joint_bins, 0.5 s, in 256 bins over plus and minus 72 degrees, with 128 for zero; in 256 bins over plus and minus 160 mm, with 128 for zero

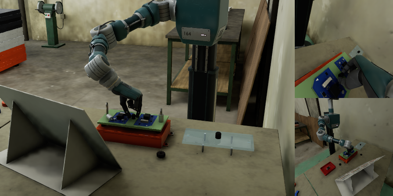R joints 72 27 -79 61 116 -83 -93, 566 -51 87, -2 8 -100, -51 86 8, 6, tips 17 32 125, 16 61 127, 6 45 63, -10 43 56, -21 38 54. Torso joints 728. Base. Camera 1604 542 624, -83 -43 -37, -46 89 0

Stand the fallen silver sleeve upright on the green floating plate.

128 128 128 128 128 128 128 41 127 124 128 127 133 127 128 125 135 128 126 135 127 128 130 128 128 128 128
